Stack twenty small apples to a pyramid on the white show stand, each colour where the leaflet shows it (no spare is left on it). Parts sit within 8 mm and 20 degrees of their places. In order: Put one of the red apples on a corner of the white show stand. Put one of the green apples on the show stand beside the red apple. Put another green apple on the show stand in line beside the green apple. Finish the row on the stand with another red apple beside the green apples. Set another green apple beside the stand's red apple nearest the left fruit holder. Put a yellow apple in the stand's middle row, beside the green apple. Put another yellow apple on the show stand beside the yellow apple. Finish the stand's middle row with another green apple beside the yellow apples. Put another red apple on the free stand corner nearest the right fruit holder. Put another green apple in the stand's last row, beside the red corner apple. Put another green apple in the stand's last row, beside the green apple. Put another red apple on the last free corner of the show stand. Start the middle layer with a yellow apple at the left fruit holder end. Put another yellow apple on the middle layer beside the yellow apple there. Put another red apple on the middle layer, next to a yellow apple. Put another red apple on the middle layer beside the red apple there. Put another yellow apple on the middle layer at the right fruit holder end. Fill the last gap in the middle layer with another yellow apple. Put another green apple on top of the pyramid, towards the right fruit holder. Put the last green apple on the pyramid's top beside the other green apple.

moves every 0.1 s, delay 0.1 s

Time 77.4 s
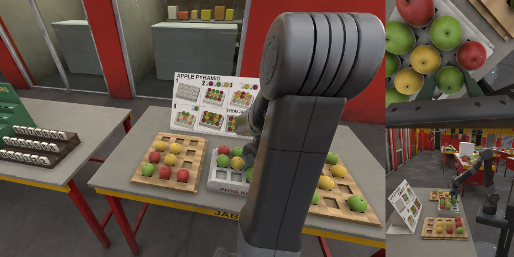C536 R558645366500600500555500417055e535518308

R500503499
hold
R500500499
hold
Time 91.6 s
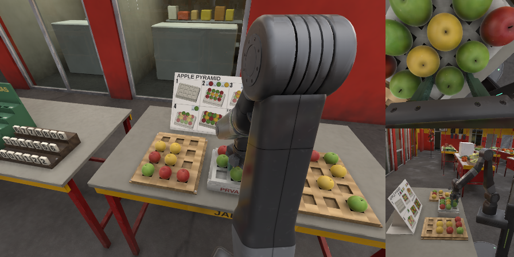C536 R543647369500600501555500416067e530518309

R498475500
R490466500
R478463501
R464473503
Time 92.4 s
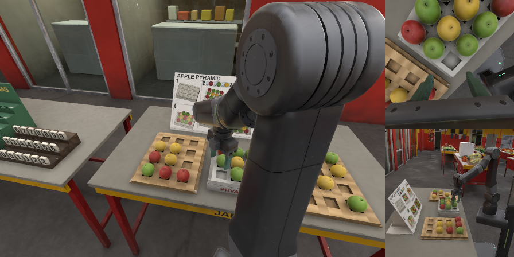C536 R519630372501600501555500416067e524515299

R449516506
R453518506
R458520505
R468520503
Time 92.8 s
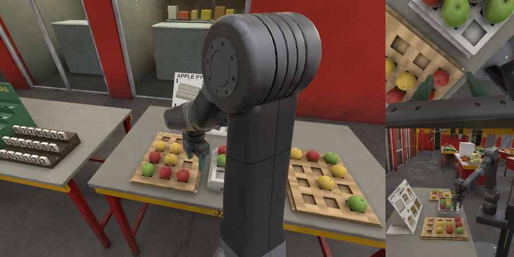C536 R498637375501600500555500416067e514519307

R479517502
R490510501
R497503500500500501500
hold
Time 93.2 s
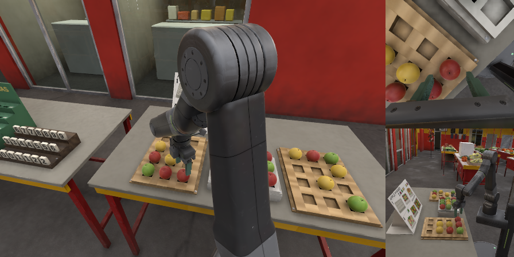C536 R489643376501600500555500416067e510521311

hold
R501513499
R502526499
R502529499
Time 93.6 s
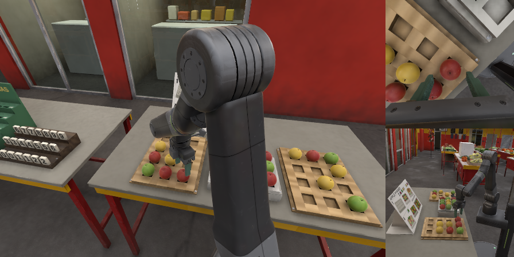C536 R489647376500600500555500416067e508523315

R501524499
R501516499
R501509499
hold
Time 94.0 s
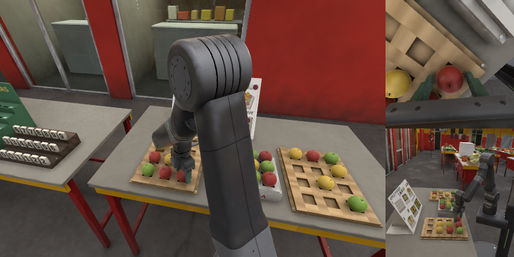C536 R490656376500600500555500416067e505526319

hold
R500500499500500500485
hold
hold
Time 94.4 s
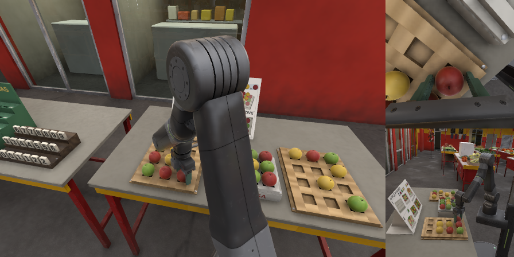C536 R490657375500600500555500416067e505526320

R501499500
hold
hold
R501498499
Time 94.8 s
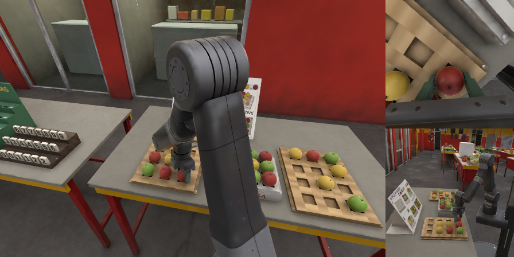C536 R490657376500600500555500416055e505526320

R503489499500500501497
R506479499500500501497
R516472498500500500497
R526470497500500500497
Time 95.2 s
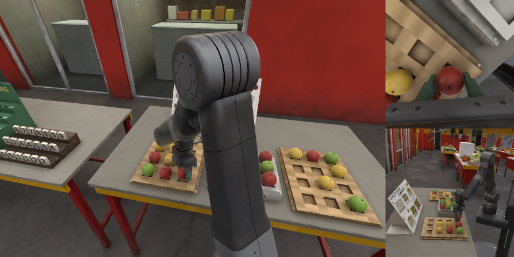C536 R493649375500600500555500416055e510522314

R535472496
R539475496
R541478496
R543481496
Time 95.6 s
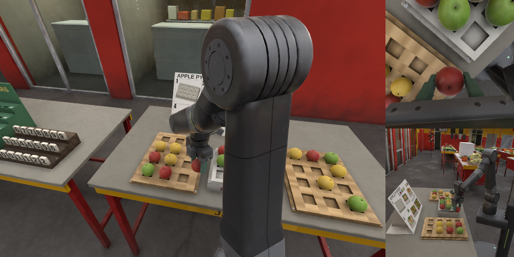C536 R509638374499600500555501416055e520517305

R542484496500500499500
R539488496
R532495496
R523502497
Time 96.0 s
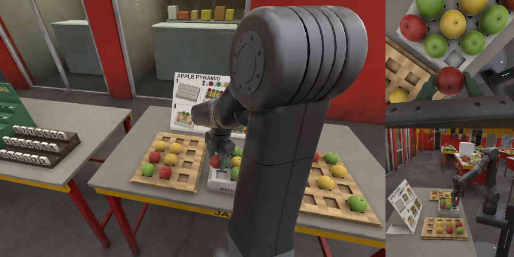C536 R526633372499600500555501416055e526516301

R512503499
hold
hold
hold
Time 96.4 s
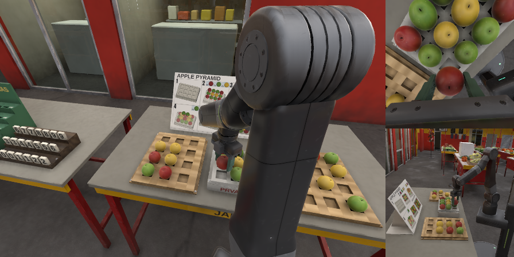C536 R529634372500600500555500416055e527516301

R500512499
R499524499
R499526499
R500521499
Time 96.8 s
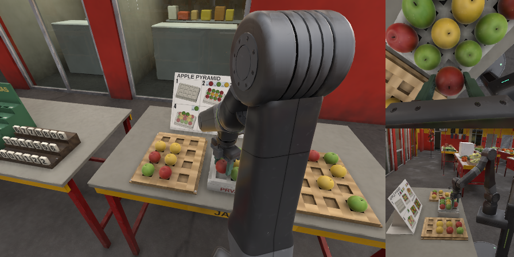C536 R529642372500600500555500416055e525518307

R501515499
R501509499500500500512
R500503499
R500500499
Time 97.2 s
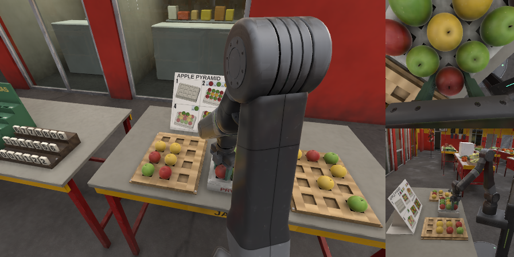C536 R529647372500600500555500416055e524519311

hold
hold
hold
R501497499
R501487499
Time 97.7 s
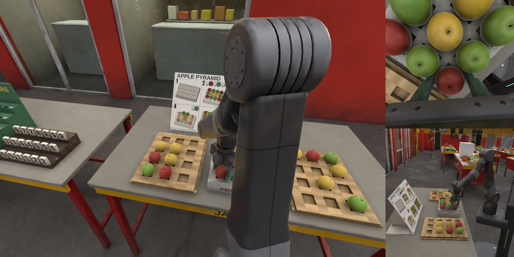C536 R529647372500600500555500416067e525519310

R500475499
R500461499
R501452499501500499500
R501448499
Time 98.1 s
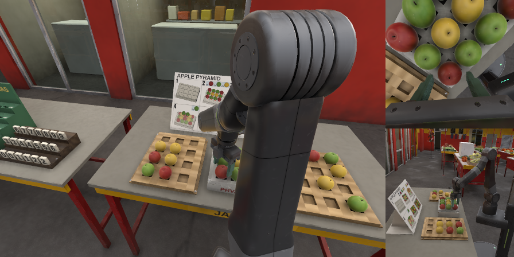C536 R529634372500600500555500416067e527515298

R500447500501500498500
R500446500501500498500
R499446500501500498500
R498447501501500498500
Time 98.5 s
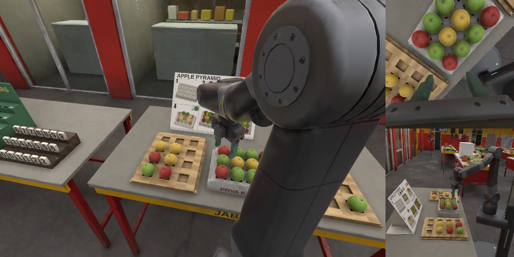C536 R529610372503600502555501416067e530513285

R494451502502500498500
R481471507502500498500
R467494513501500498500
R459514517501500498500
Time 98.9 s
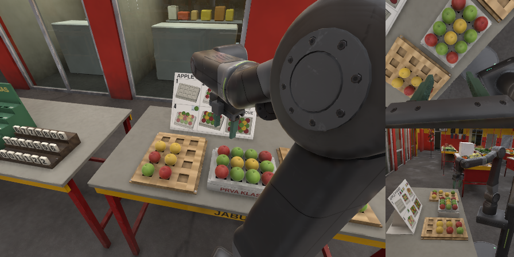C536 R522593375506600505555501416067e529513284

R457524517502500498500
R458528516502500498500
R458528516502500498500
R458529516503500499500
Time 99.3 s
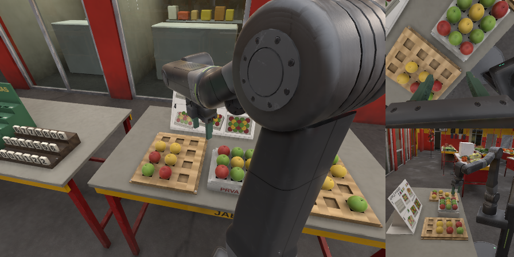C536 R504603382510599507555501416067e521515296

R458529516503500499500
R458528516502500498500
R458529516502499499500
R461531515502499499500
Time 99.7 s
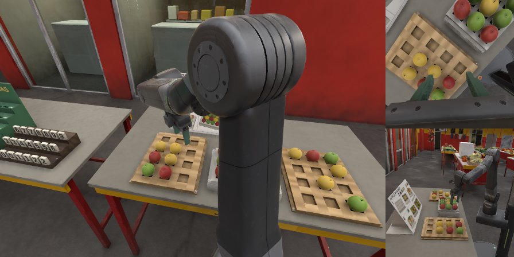C536 R485616389513599510555501416067e509520308

R466534514502500499500
R478541513502500499500
R492544510
R501538506501500500500
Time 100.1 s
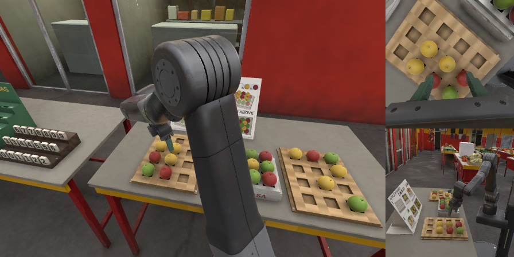C536 R472633395515598513555502417067e498528319

R504528504
R503514502
R502504500
hold
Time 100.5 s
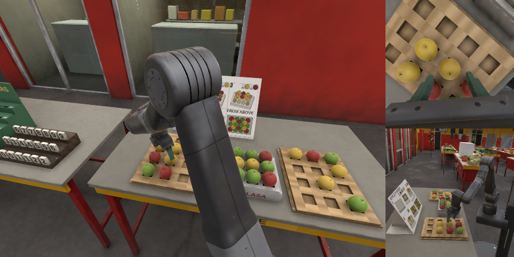C536 R473643397516598513555502417067e495530322

hold
R502511501
R503522502
R504524503
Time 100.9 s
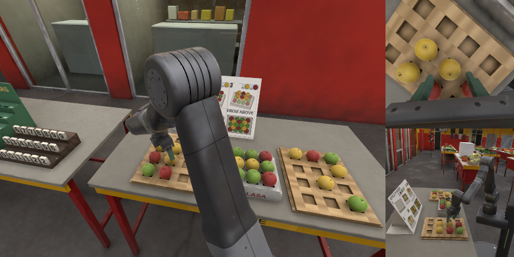C536 R473647398515598513555502417067e494532325

R504520502501500500500
R503514501
R502507501
R502503500
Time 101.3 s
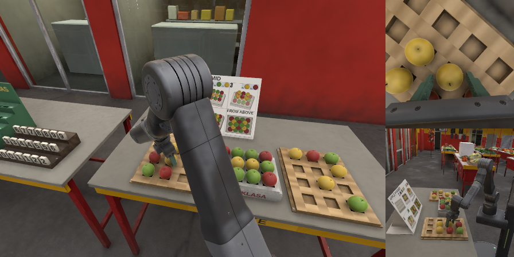C536 R474655399516598514555503417067e492535328

hold
hold
R500499500500500500485
hold
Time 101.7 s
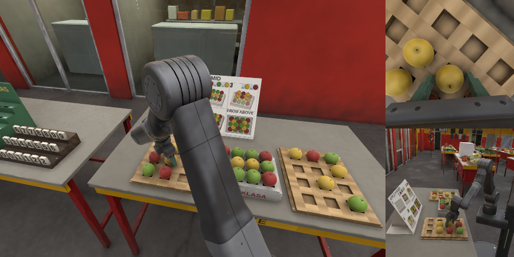C536 R475655399516598514555503417067e492535328

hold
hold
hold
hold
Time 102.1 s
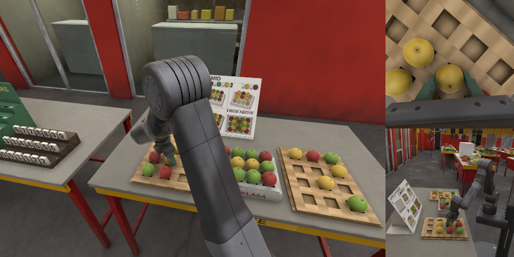C536 R474655399516598514555503417055e492535328

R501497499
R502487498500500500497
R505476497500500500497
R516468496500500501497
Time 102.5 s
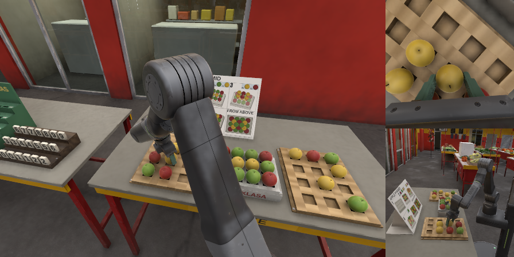C536 R475650398516598514555503417055e495533326

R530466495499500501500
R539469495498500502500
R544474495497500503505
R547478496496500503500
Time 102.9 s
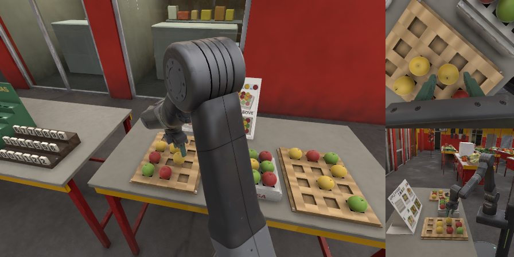C536 R491637396512599511555503417052e507525318

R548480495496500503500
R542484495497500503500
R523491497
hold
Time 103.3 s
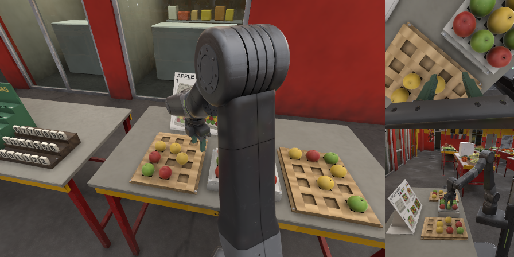C536 R507630395507599507555502417051e516521314

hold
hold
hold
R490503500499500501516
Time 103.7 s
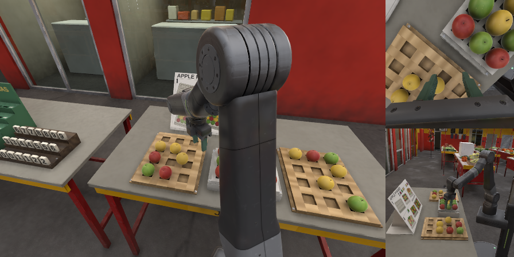C536 R507630395508599507555501417051e516521314

R477507502498500503500
R467512504497500504500
R463514504496500505500
R469515503496500504500
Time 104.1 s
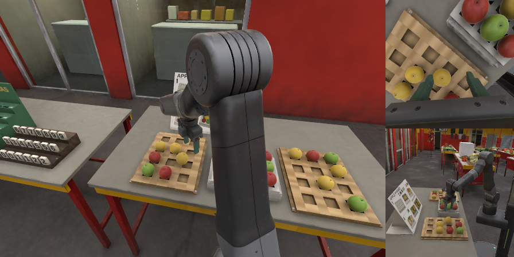C536 R494635397503600502555500417067e510525320

R479513502498500503500
R489507500499500502500
R497502499
hold
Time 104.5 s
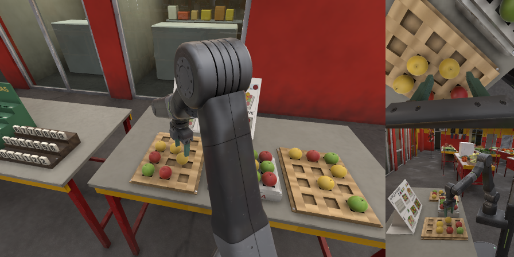C536 R488639397500600500555500417067e507527324

hold
R502512500500500506500
R502525500499500512500
R501528500499501514500
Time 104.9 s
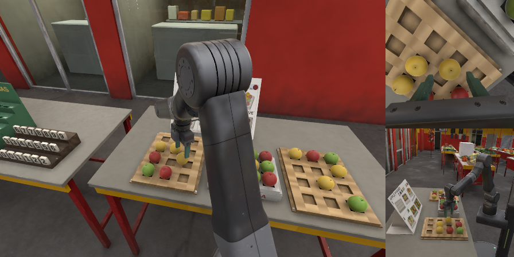C536 R488645398491600499555504417067e508529327

R499523499499501513500
R499515499500500508500
R499508499
R499503498
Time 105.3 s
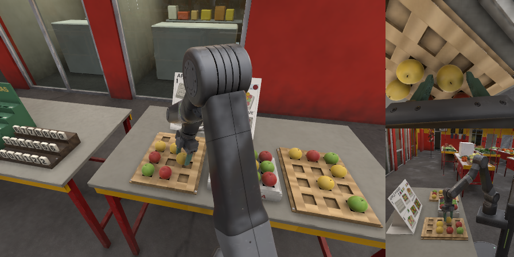C536 R487652398479598499554510416067e510531331

hold
hold
R501499499500500500484
hold
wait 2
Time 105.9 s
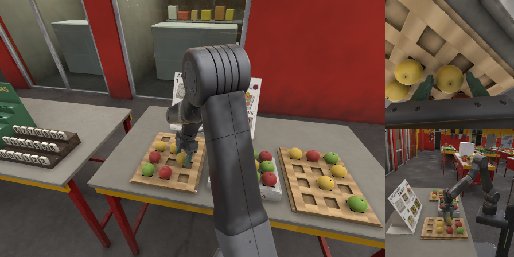C536 R487653397479598499554510416056e509531331

hold
hold
R502494499
R506483499
R515474498
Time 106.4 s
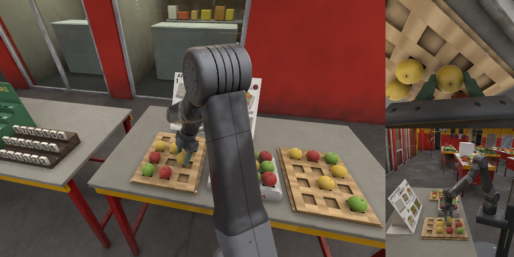C536 R489650397479598499554510416055e511530329

R526470497500500498500
R535470496500500497500
R540473495500500495500
R543476495500500494500
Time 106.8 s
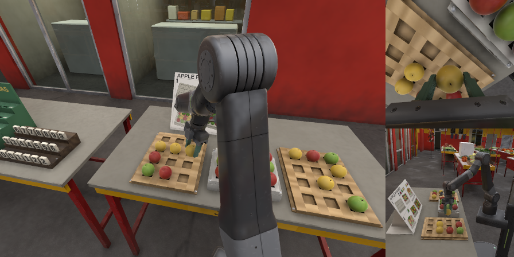C536 R503637396483599499554508416055e518524322

R544477495500500494500
R544479495501500493500
R545481495501500493500
R545482494500500493500
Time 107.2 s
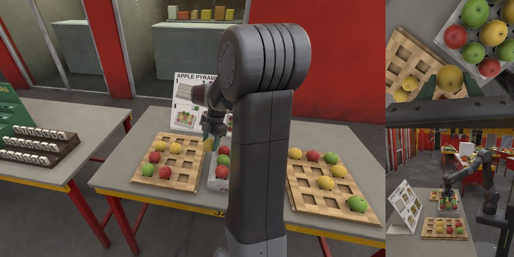C536 R522628394492600500554504416055e524520315

R545484494500500494500
R539490495500500496500
R530497496500500497500
R518501498
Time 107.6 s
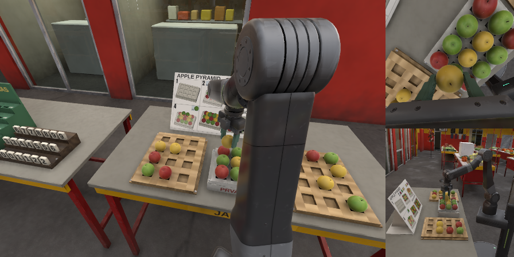C536 R539624392499600500555501416055e529519312

R507500499
R502499499
hold
hold
hold
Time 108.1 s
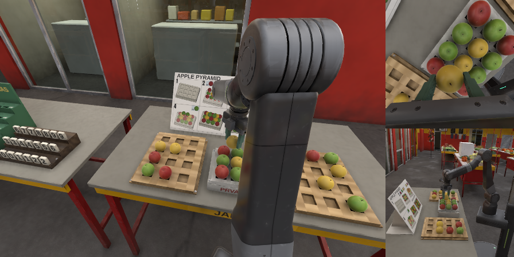C536 R541624392499600500555500416055e529519313

hold
R499499498
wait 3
R501511500
R501523500501499499500
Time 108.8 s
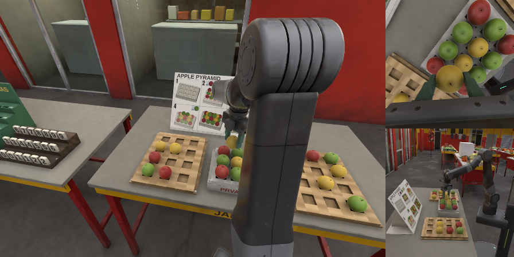C536 R540624392499600500555500416055e529520314

R501525501
R501521500
R501514499
R500508498500500500512
